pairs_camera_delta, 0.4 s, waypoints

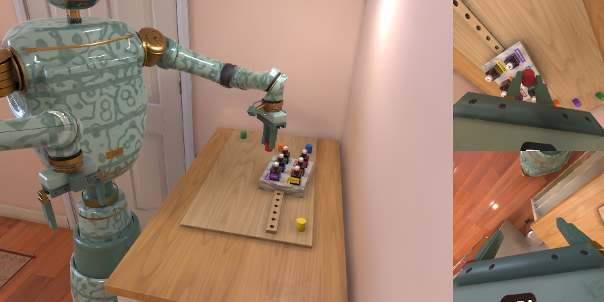R -348 141 820, 0 89 45, 66 -34 67, 110. L 144 -27 1176, -1 89 46, -41 -42 81, 26. Base. Camera 1526, 0 -89 -45

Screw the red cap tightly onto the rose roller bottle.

R: position x=+1 y=+0 z=+0 | L: position x=+107 y=-15 z=+38 rotation rx=+0.3 ry=-15.1 rz=-8.2 grip=-4 | base forward=+0 left=+0 turn_left=+0.0
